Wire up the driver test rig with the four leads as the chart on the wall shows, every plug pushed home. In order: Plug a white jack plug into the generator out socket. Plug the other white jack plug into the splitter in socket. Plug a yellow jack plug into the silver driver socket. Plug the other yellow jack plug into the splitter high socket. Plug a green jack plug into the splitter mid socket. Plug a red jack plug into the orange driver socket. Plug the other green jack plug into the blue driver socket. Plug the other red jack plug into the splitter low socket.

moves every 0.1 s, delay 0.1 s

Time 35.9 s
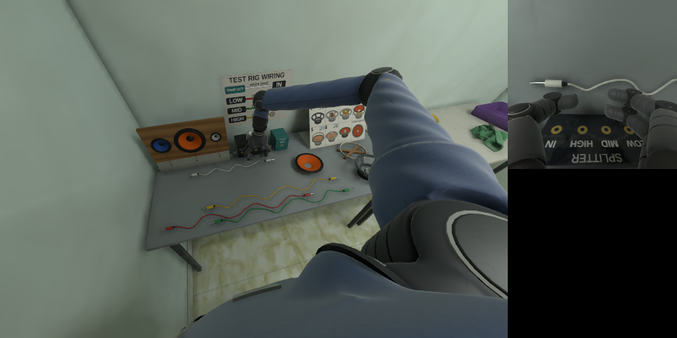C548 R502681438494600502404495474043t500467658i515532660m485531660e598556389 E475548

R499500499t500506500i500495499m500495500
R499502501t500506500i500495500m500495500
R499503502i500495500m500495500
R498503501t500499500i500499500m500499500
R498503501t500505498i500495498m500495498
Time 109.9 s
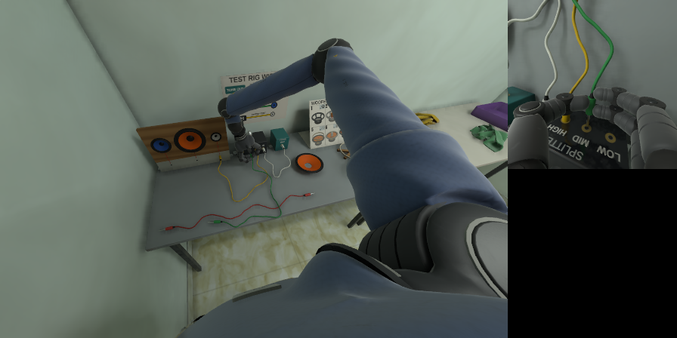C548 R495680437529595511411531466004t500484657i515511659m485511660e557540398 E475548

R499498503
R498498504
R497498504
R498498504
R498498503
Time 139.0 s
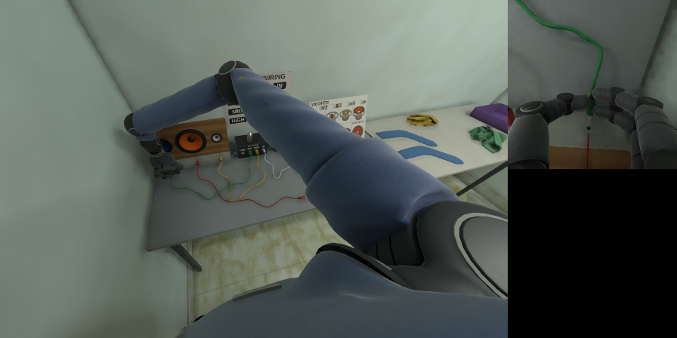C548 R384682406498599512404501471003t500485659i515509661m485512661e485551383 E475548

R498498504
R498498504
R498499504
R498499504
R498498504
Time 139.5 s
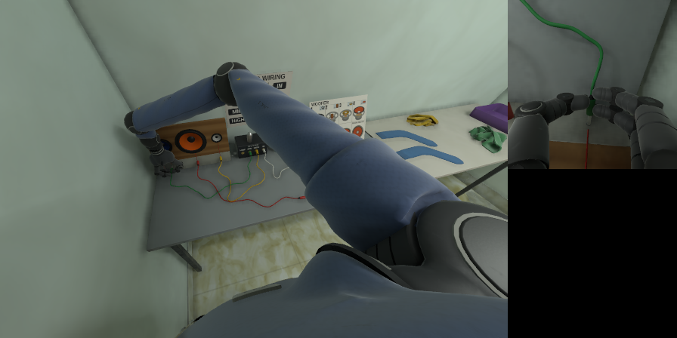C548 R384682409498599511404501470003t500485659i515509661m485511661e484551383 E475548

R498498504
R499499503
Rt500517490i500486492m500485492
R499498501t500518488i500485490m500484490
Rt500520487i500483489m500482489
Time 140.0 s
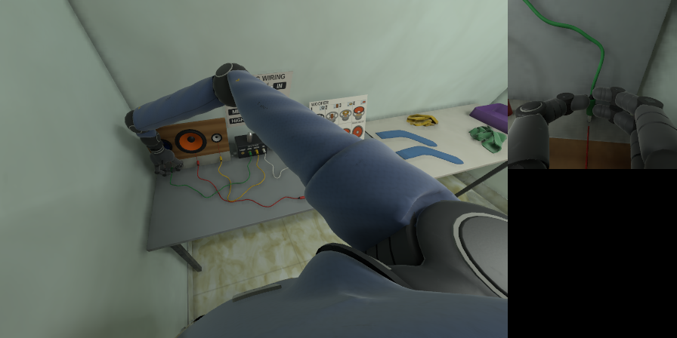C548 R383682411498599511405501470003t500485659i515509661m485511661e483551383 E475548

hold
R499498502
R499498504
R499498505
R498498506
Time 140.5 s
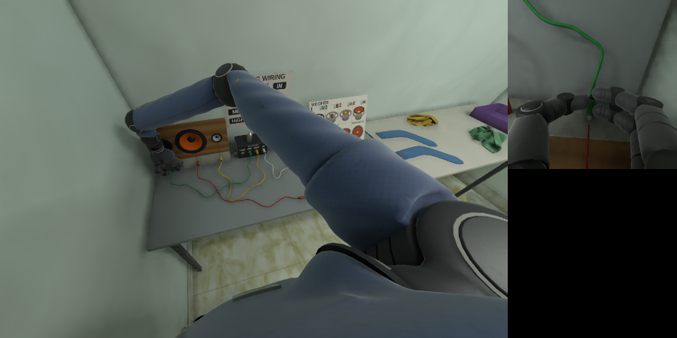C548 R383682412498599511405501470003t500485659i515509661m485511661e483551382 E475548

R498498506
R498498508
R498498509
R498497511
R498498509
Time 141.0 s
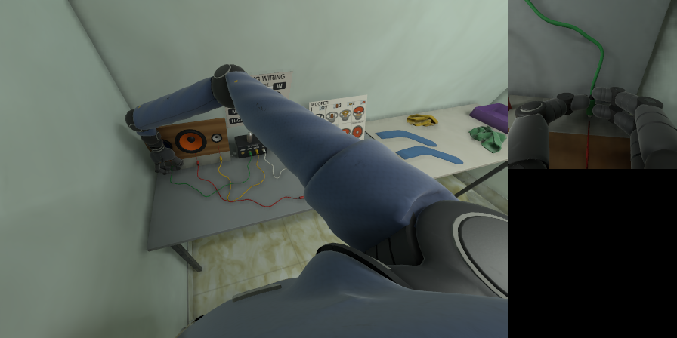C548 R382682414498599511405501470003t500485659i515509660m485511661e482552382 E475548

R498498509
R498498507
hold
R499498506
R500498503
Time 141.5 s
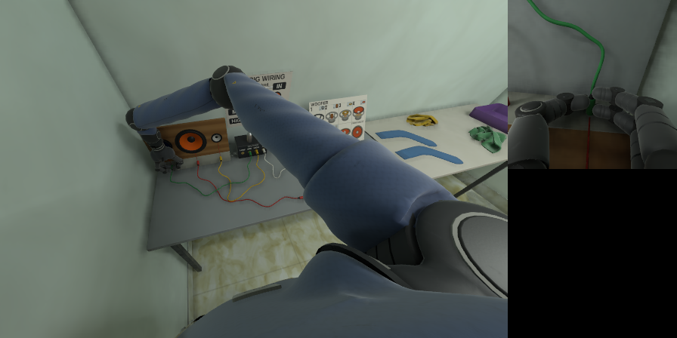C548 R382682416498599511405501470003t500485659i515509660m485511661e481553382 E475548

R500498501
hold
hold
R500498500t500518488i500486491m500485490
Rt500507494i500498496m500496495
R500498499t500494499i500511499m500508498
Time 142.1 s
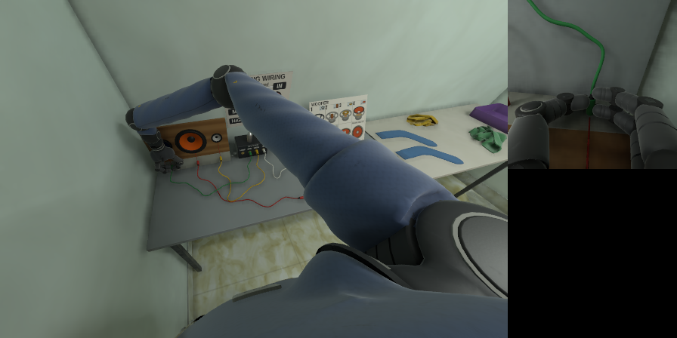C548 R382682415498599511405501470004t500485659i515509660m485512661e482552382 E475548

Rt500489501i500514500m500513499
R500495498t500488502i500515500m500514500
R502492496t500493501i500509501m500508501
R506487492i500503500
R511483487t500500499e511487506
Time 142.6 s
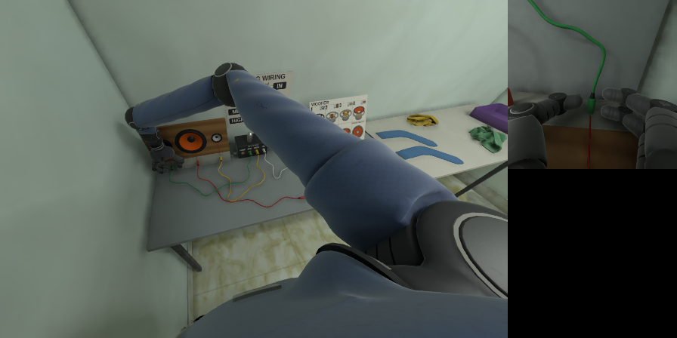C548 R384679413497599511404501470030t500473659i515525660m485525660e484550383 E475548

R521482482500501500500m500499500e521485510
R531484479500502500500t500501500e531485514
R541488479499505500500
R547492481499508500500
R552497483499511499500
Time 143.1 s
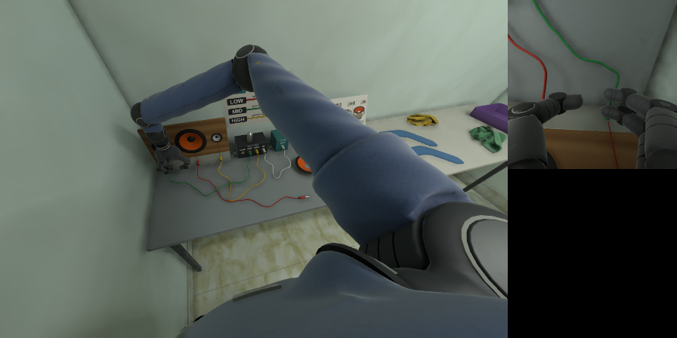C548 R401672404497599512403500477028t500474659i515525660m485524660e503542391 E475548

R554499486499513500500
R556501488499515500500e548503513
R556501488499515500500e545500510
R554500488499515500500
R555501488499515499500
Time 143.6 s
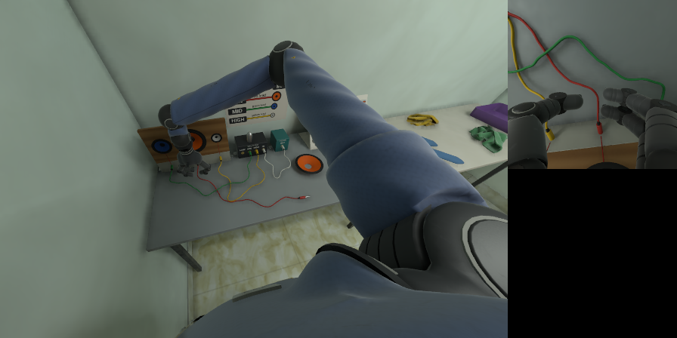C548 R433671397499599512400498506028t500474659i515525660m485524660e529541397 E475548

R555501489499515499500
R555501488499516500500e546503503
R555501488500516500500
R554500488500515500500
R554501489499515500500
